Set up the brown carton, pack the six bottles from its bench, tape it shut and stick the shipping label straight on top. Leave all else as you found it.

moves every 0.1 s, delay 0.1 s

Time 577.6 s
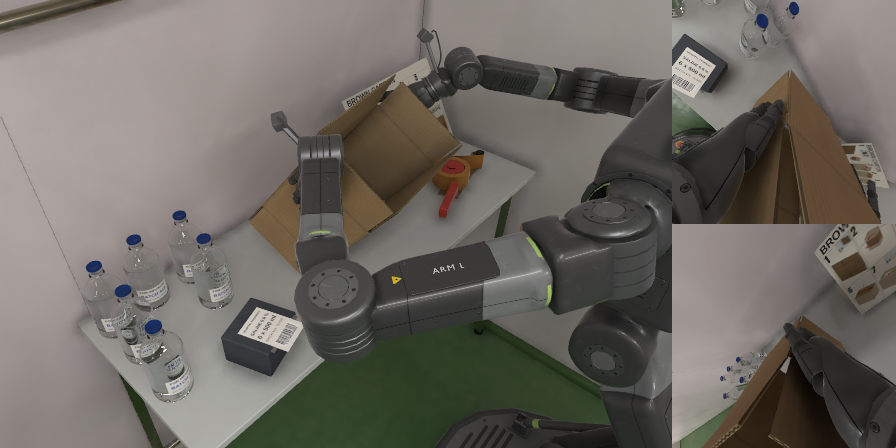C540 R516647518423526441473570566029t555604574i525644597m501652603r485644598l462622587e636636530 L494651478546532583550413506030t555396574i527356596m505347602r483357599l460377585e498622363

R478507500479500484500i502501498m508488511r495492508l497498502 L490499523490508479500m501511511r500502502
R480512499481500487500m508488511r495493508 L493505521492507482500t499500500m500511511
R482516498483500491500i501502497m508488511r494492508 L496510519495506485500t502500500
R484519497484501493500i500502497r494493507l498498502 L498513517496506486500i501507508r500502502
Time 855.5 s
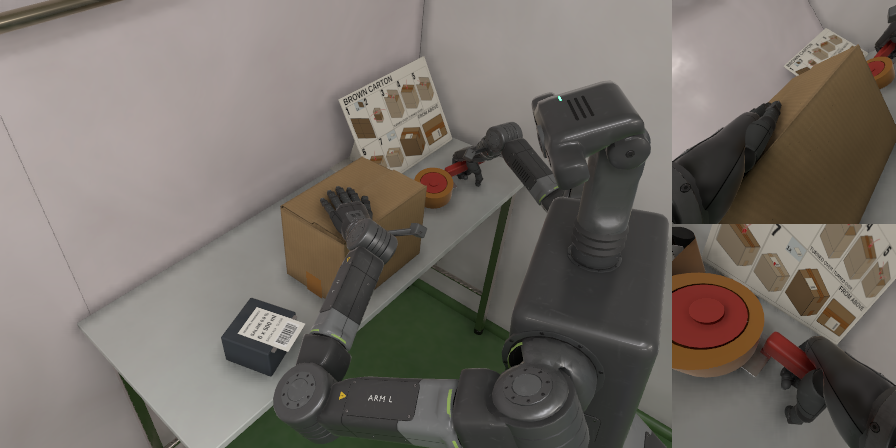C540 R589733578501600500445500583006t487512619i520533594m506532574r492529569l480529577e637704491 L506697479490590542522543412028t549394574i527356597m504347602r482355597l461377585e488684365

Rt498498500
Rt499499500i500498498 Lm501513513r500504505
Rt500501500 Lt500501501
Ri500499500r499502494
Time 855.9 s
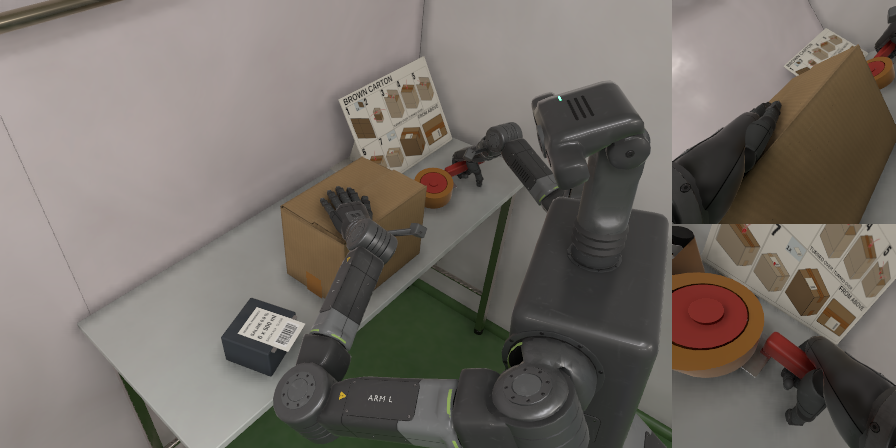C540 R589733578501600500445500583009t485508619i520532590m506532574r491529569l480530577e637704491 L506697479490590542522543412028t549394574i527357597m504346602r482355597l461377585e488684365

Lt500500501r500504504
Lm501513512r500505505
Lt499500501r500504504
Lt500501501
Lt501502501
Lt501501501
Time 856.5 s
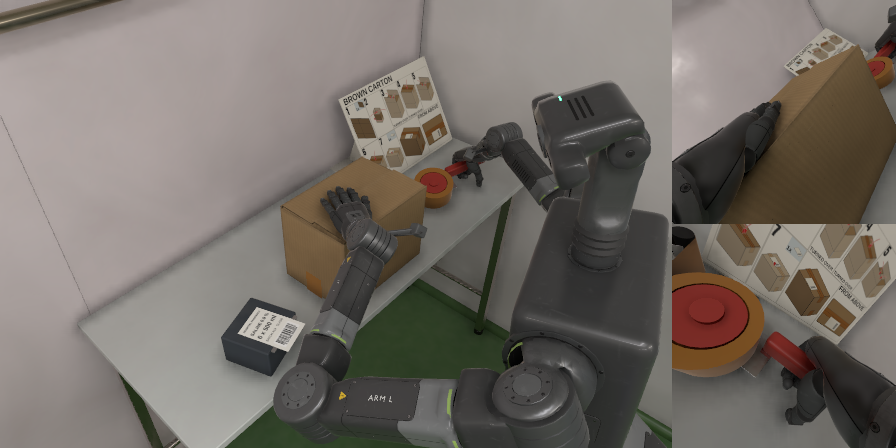C540 R589733578501600500445500583009t485509619i520533590m506532574r491529569l480530577e637704491 L506697479490590542522543412028t549394574i527357597m504347602r482355597l461377585e488684365

Rt501503500i500498492m500503495r500502495l503501495 Lt500500501r500505505
Rt506518501i499498492l504499491
Rt509532501m500502495
Rt511535498i499498498 Lt501501501
